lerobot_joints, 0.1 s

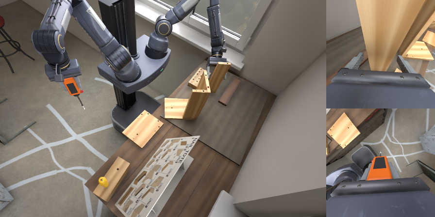R joints 10 -31 -34 100 -32 91 -17, 102 -500 354, 0 0 -100, -50 -87 0, 42. L joints 35 34 16 112 -110 -33 37, 513 189 152, 53 -68 -50, -79 -62 0, 99. Torso joints 589. Base. Camera 653 -681 970, -26 47 -84, 79 60 9
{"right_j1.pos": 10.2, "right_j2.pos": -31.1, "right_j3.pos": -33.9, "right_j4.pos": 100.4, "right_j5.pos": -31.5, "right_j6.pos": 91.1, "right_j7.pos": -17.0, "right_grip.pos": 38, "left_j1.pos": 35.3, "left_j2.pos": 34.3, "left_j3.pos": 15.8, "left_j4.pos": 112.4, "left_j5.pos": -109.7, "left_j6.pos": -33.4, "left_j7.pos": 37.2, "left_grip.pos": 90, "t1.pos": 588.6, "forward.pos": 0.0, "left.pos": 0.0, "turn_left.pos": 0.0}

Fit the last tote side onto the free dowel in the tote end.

{"right_j1.pos": 10.2, "right_j2.pos": -31.2, "right_j3.pos": -33.8, "right_j4.pos": 100.2, "right_j5.pos": -31.5, "right_j6.pos": 91.2, "right_j7.pos": -17.0, "right_grip.pos": 29, "left_j1.pos": 36.5, "left_j2.pos": 30.8, "left_j3.pos": 14.2, "left_j4.pos": 113.5, "left_j5.pos": -112.4, "left_j6.pos": -36.6, "left_j7.pos": 39.7, "left_grip.pos": 90, "t1.pos": 588.8, "forward.pos": -0.1, "left.pos": 0.1, "turn_left.pos": 0.0}
